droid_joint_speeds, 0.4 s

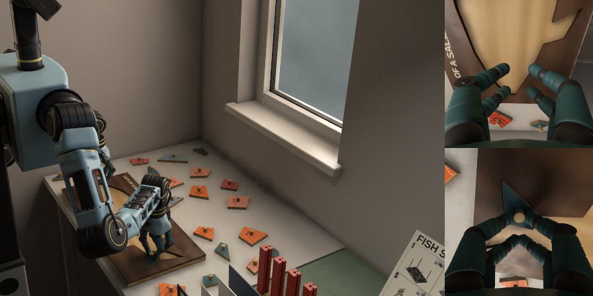R joints -7 38 -34 118 26 -88 -64, 301 -200 862, 0 0 -100, -28 96 0, 7, tips 19 -11 131, 19 12 131, -19 6 130, -19 -6 130. L joints -24 3 -5 128 1 -103 6, 288 219 904, 0 0 -100, -100 0 0, 23, tips 19 20 131, 19 -20 131, -19 -20 131, -19 19 131. Torso joints 855. Base. Camera -288 -1410 1872, 50 74 -44, 84 -54 3

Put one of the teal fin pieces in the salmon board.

[0.00, 0.00, 0.00, 0.00, 0.00, 0.00, 0.00, 0.92, 0.000, -0.024, 0.007, 0.000, 0.037, 0.012, 0.000, 0.030, 0.012, 0.000, -0.029, 0.012, 0.00, 0.00, 0.00, 0.00, 0.00, 0.00, 0.00, 0.79, 0.000, 0.000, 0.000, 0.000, 0.000, 0.000, 0.000, 0.000, 0.000, 0.000, 0.000, 0.000, 0.000, 0.000, 0.000, 0.000]
